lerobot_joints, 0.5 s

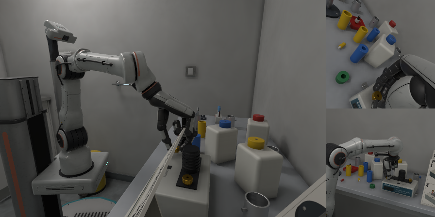R joints 42 6 90 10 70 -85, 553 -304 966, 1 -11 -99, 98 20 -1, 17, tips 21 47 177, 34 86 179, 9 85 178, -14 57 88, -30 57 79. Torso joints 293. Base. Camera 488 -845 1224, 4 97 -23, 100 -4 0
{"j1.pos": 41.9, "j2.pos": 5.6, "j3.pos": 90.1, "j4.pos": 10.3, "j5.pos": 70.4, "j6.pos": -84.6, "grip.pos": 13, "thumb_x.pos": 20.8, "thumb_y.pos": 47.0, "thumb_z.pos": 176.5, "index_x.pos": 34.5, "index_y.pos": 86.2, "index_z.pos": 179.0, "middle_x.pos": 9.0, "middle_y.pos": 85.3, "middle_z.pos": 177.9, "ring_x.pos": -13.6, "ring_y.pos": 57.2, "ring_z.pos": 88.1, "little_x.pos": -29.7, "little_y.pos": 56.7, "little_z.pos": 79.3, "t1.pos": 292.8, "forward.pos": 0.0, "left.pos": 0.0, "turn_left.pos": 0.0}

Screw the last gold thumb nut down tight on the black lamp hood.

{"j1.pos": 41.2, "j2.pos": 13.8, "j3.pos": 77.9, "j4.pos": 7.6, "j5.pos": 74.5, "j6.pos": -83.1, "grip.pos": 2, "thumb_x.pos": 22.7, "thumb_y.pos": 63.4, "thumb_z.pos": 172.0, "index_x.pos": 32.3, "index_y.pos": 75.3, "index_z.pos": 175.3, "middle_x.pos": 8.9, "middle_y.pos": 78.5, "middle_z.pos": 175.0, "ring_x.pos": -14.1, "ring_y.pos": 58.6, "ring_z.pos": 80.6, "little_x.pos": -30.1, "little_y.pos": 58.7, "little_z.pos": 73.5, "t1.pos": 292.9, "forward.pos": 0.1, "left.pos": 0.0, "turn_left.pos": 0.0}
